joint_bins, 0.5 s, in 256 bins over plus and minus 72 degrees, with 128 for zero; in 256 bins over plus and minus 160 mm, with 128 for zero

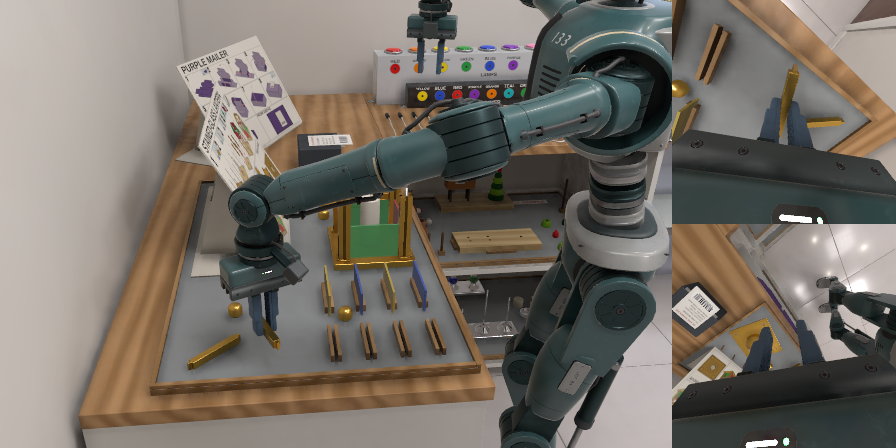R joints 122 71 -108 115 -75 97 -46, 382 -326 285, 0 0 -100, -100 1 0, 32. L joints 94 55 -121 64 -75 67 -41, 519 469 76, 0 0 -100, 73 69 0, 11. Torso joints 488. Base. Camera 206 1215 665, 23 -86 -46, -97 -25 -1

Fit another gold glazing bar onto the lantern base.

128 128 128 128 128 128 128 74 133 130 129 131 127 133 129 0 128 128 128 128
